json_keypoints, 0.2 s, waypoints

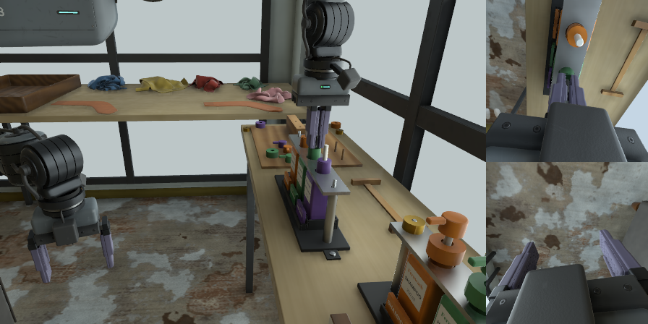R 391 24 750, 0 0 -100, 0 -100 0, 94. L 435 478 950, 0 0 -100, 29 96 0, 7. Base. Camera 938 128 1163, -85 34 -40, 37 93 1
{"right": {"points": [391.1, 24.0, 870.4, 391.1, 81.0, 750.4, 391.1, -33.0, 750.4]}, "left": {"points": [435.2, 477.9, 1070.1, 438.6, 491.1, 950.1, 430.8, 465.7, 950.0]}, "base": [0.0, 0.0, 0.000]}

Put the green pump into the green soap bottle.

{"right": {"points": [391.0, 23.8, 870.7, 390.9, 80.8, 750.7, 391.0, -33.2, 750.7]}, "left": {"points": [435.2, 477.8, 1070.0, 443.1, 505.8, 950.1, 426.3, 450.7, 949.9]}}
